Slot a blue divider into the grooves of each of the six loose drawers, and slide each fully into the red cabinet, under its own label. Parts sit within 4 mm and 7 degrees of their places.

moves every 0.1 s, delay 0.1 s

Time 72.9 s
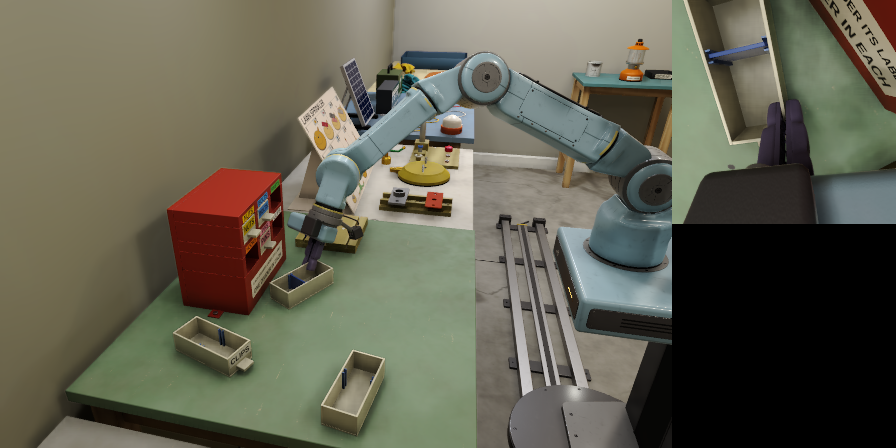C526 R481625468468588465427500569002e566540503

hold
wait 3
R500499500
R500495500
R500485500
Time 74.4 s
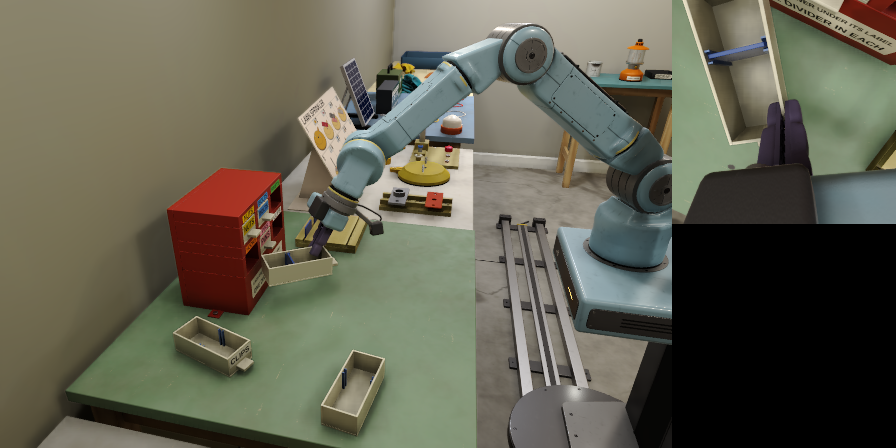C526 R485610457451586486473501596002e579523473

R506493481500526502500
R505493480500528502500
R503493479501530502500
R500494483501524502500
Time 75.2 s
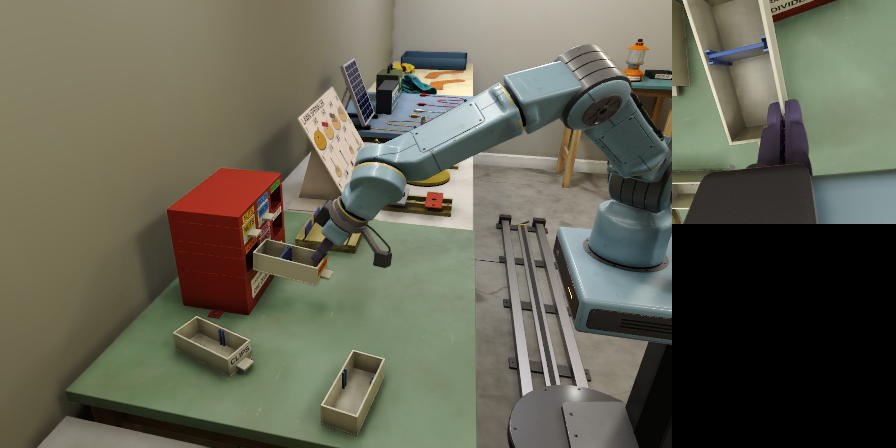C526 R486606445449584518533500594002e587532440

hold
hold
hold
hold
R498501500
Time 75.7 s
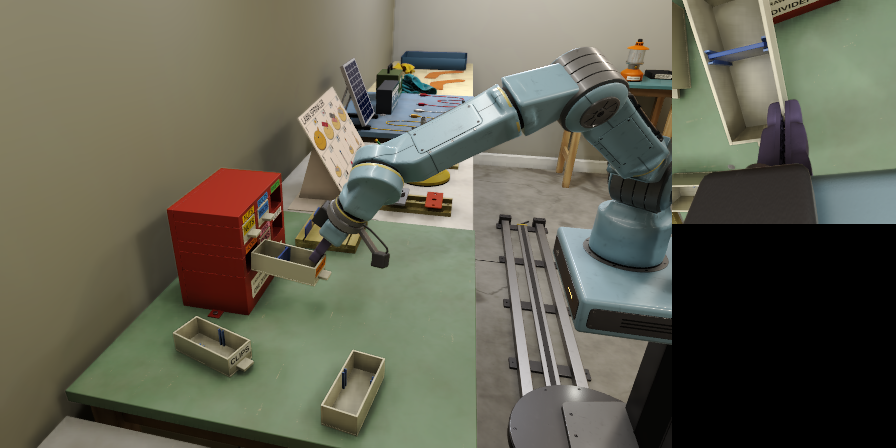C526 R486605445449584518533500594002e587532440

R496503499
R495504499500500501500
R496504498
R496503498
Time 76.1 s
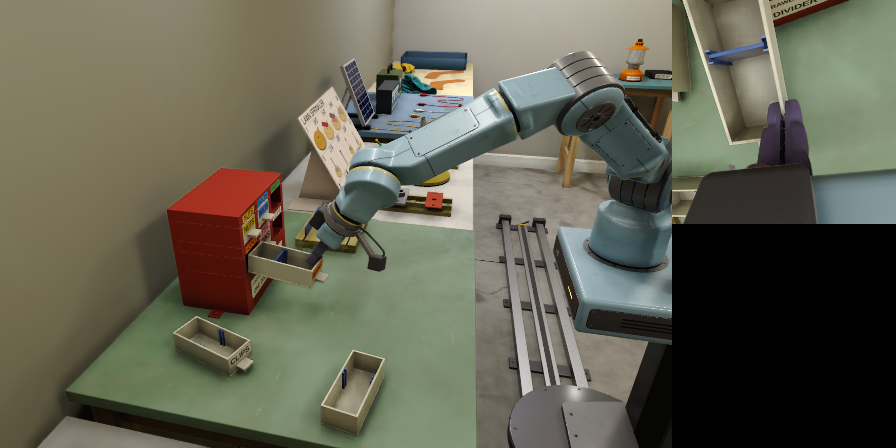C526 R484607444448584518533501594002e586534440

R496502498
R496501500
R496500501500499499500
R496499501500498498500
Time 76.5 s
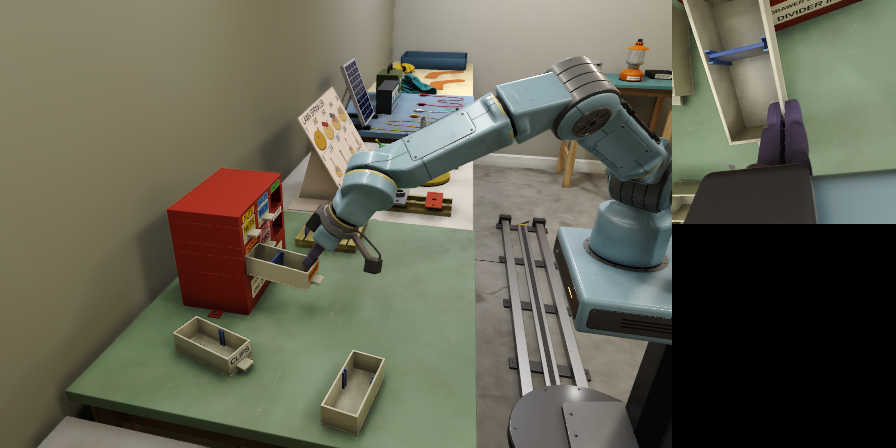C526 R482607444448583518533501594002e585535440

R497499502
R497499503499498499500
R497498503499498498500
R495498503499498498500
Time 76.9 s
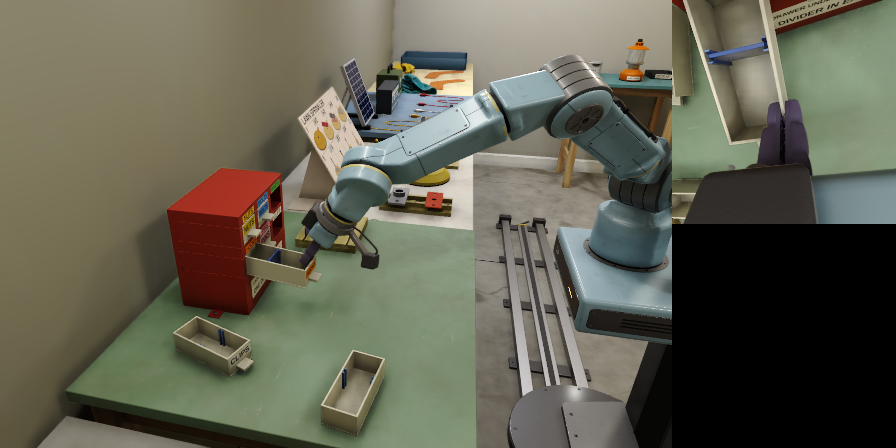C526 R481606446450585516530501595002e583535443

R496498503500498499500
R496498504500498499500
R496498503500498499500
R495499503500498499500
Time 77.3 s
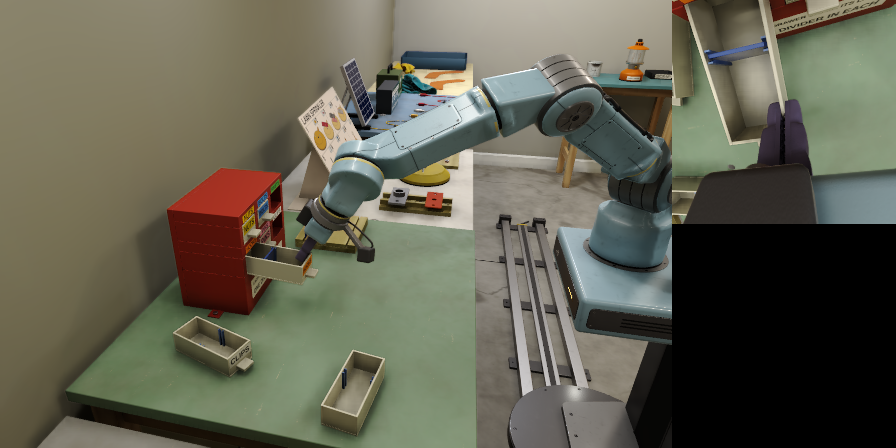C526 R479606447451586514528500596002e581535446

R495500502
R495500501499499500500
R496499502
R496499503500499499500
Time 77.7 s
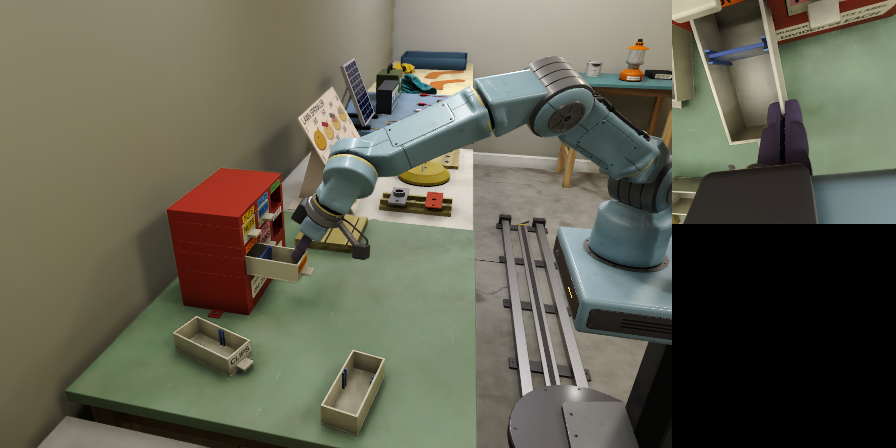C526 R477605448451586512526501597002e579536448

R496500502500499499510
R496500501500500500508
hold
hold
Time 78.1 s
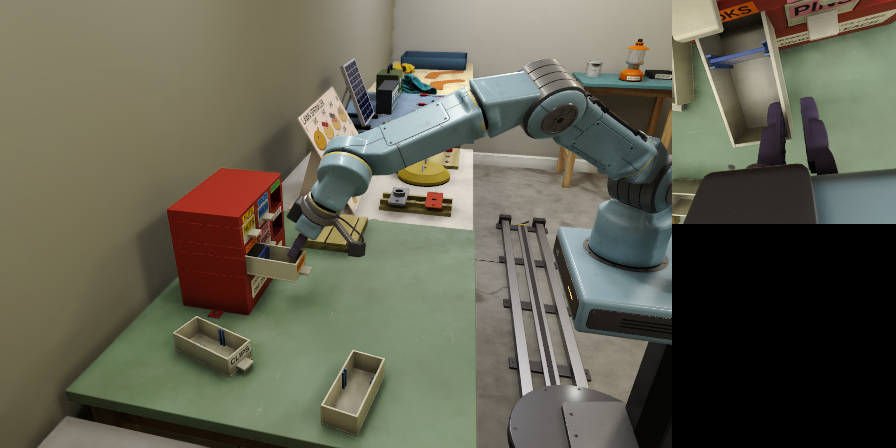C526 R475605448452587512525500597014e578537449

hold
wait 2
R499496499
R500492498
R504489495500500499500
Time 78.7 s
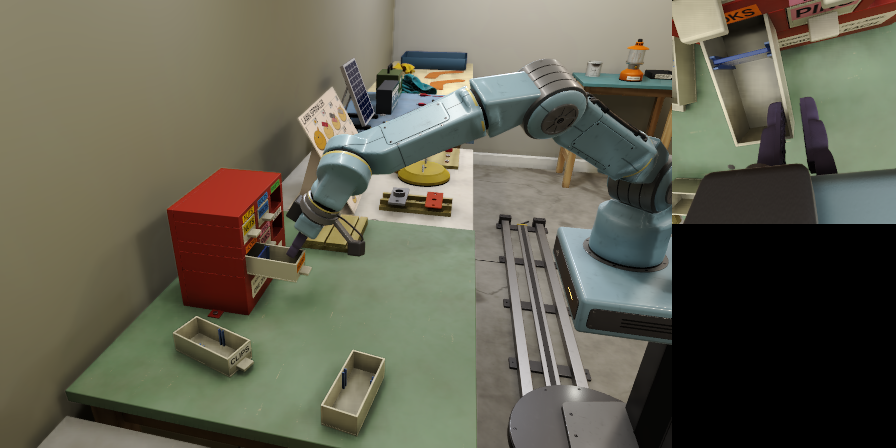C526 R475604448452587512525500597014e578537449

R509487491500500498500
R516491485499500497500
R520498482499499496500
R515506484499499496500
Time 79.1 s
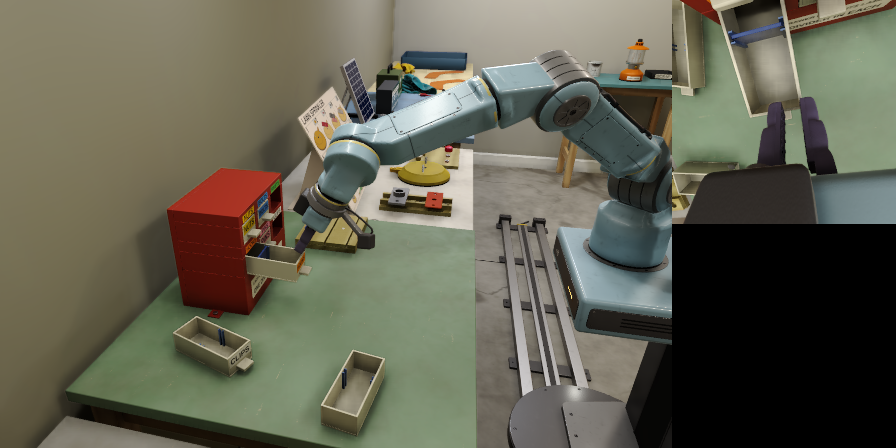C526 R482600442455589511525500597014e582533447

R506512487499500497500
R496513494
R487510500500500500500
R478505504501500502500
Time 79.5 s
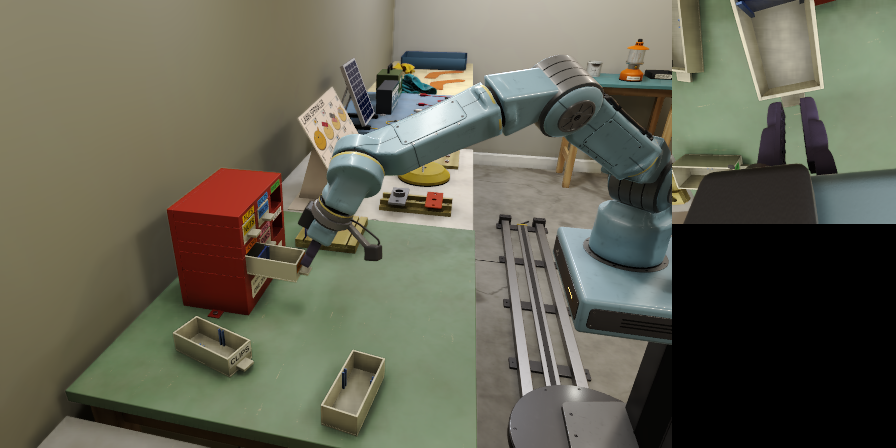C526 R481605439458590510525501597014e580537446

R471501507501500505500
R467501509501500507500
R467498509502500508500
R470499507502500507500
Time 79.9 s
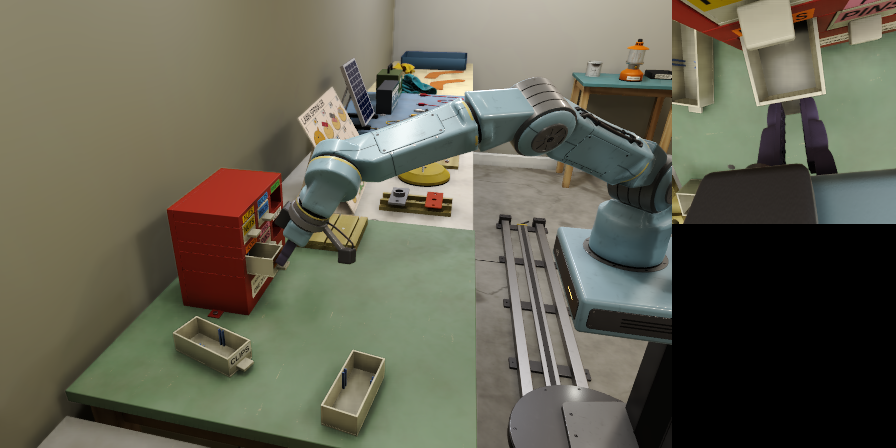C526 R468605442450586513525500597014e572547449

R476500506501500506500
R483499505501500505500
R490500502
R495500501
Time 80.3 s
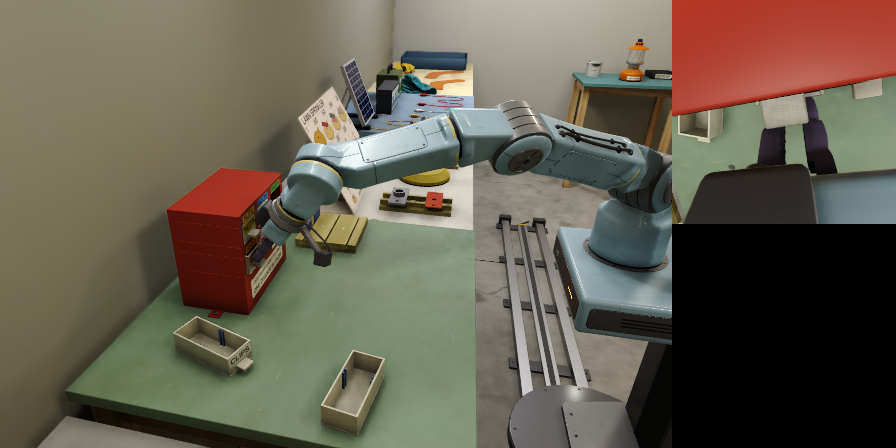C526 R460605444445582514525500597014e568554451

R497500501
hold
hold
R505500498
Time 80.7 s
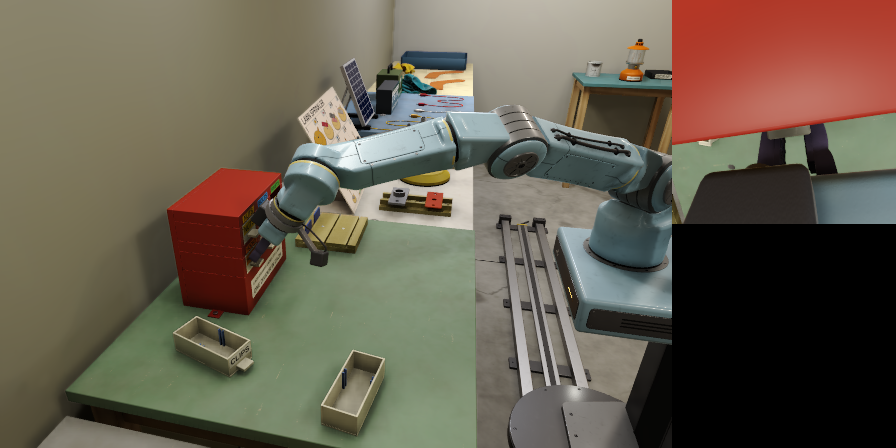C526 R459604445444582514525500597014e567555452

R512499497499501500500
R521497496493506500500
R526498497485513500500
R524498500475522500500e517470499
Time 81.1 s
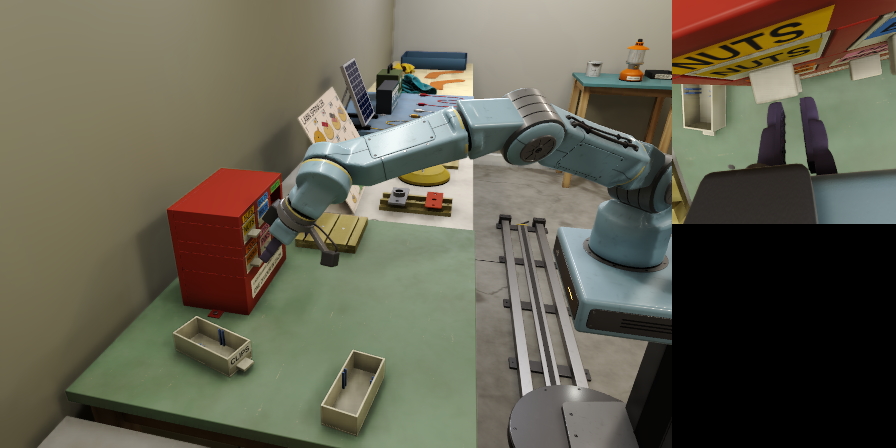C526 R467604443445583510535512593014e574544448

R519498503467530498500e511475507
R514498507464534495500
R512498507465532494500
R509499504473525495500
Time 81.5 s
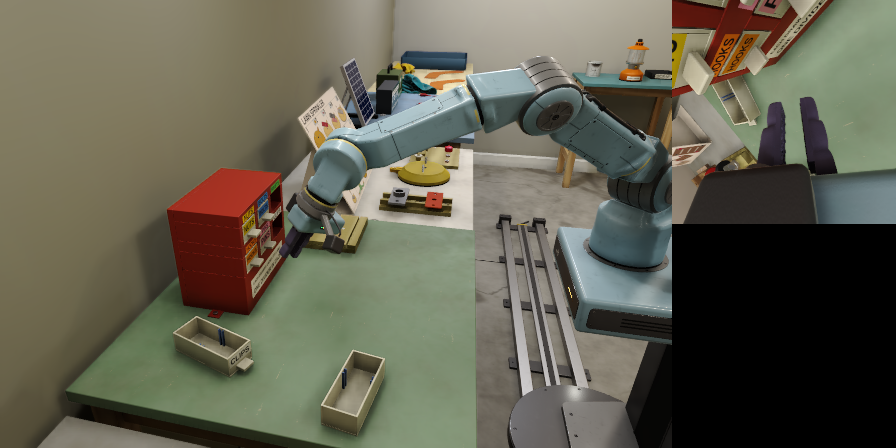C526 R474603445450586491572547551014e577534453

R505499503483516496500
R502500501492507497500
hold
R500500500500500500500
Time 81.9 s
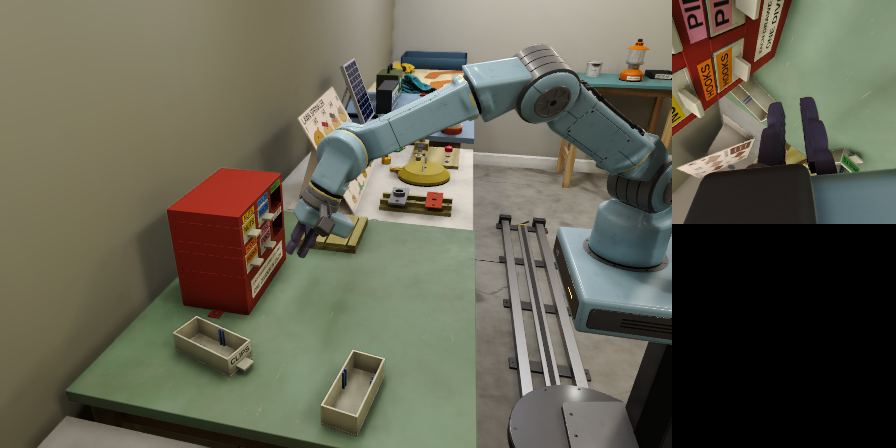C526 R475603446452586484580551531014e577533456

hold
B500501500
B500509503
B500523509
B500538515
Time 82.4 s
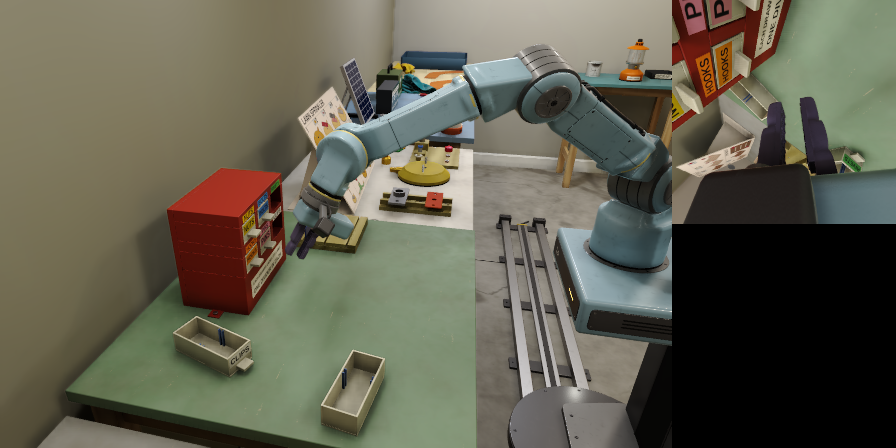C526 R475603440452586483580551532014e577533451

B501548518
B501550518
B501545517
R501499500 B502534513
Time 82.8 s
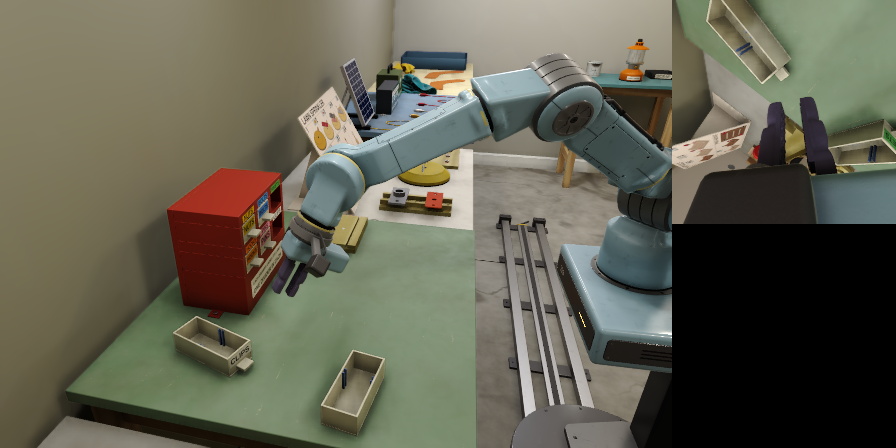C526 R473603408453586481578551537014e574533425

B502517507
hold
hold
hold
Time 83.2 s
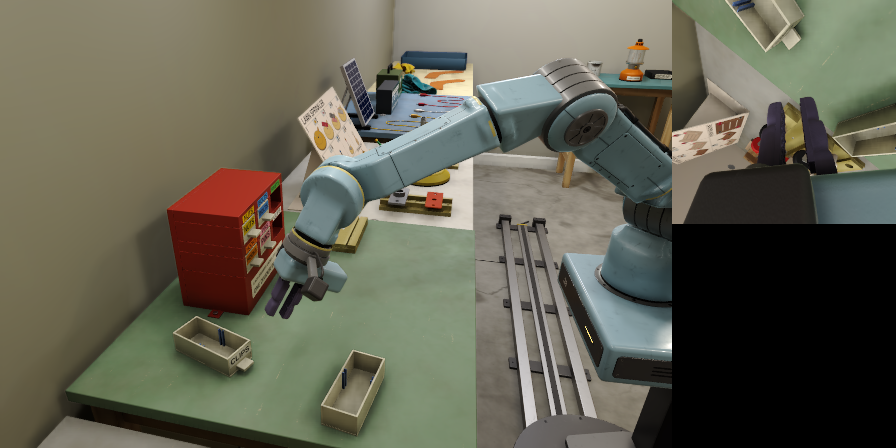C526 R472603402453586481578551537014e573533420

hold
hold
R496502500495505498500
R492504501489511494500
R485508502481520489500
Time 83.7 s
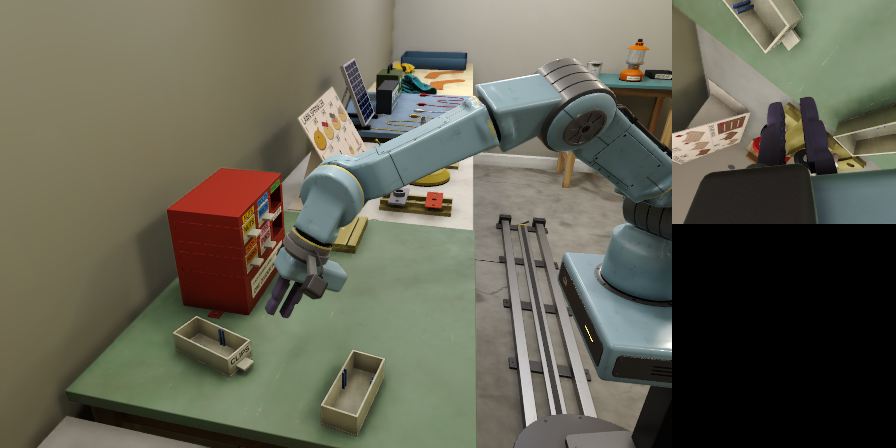C526 R471603402454586478581551530014e571535421

R480511503475528485500
R476513503472532481500
R476513502471532479500
R479514502474528480500
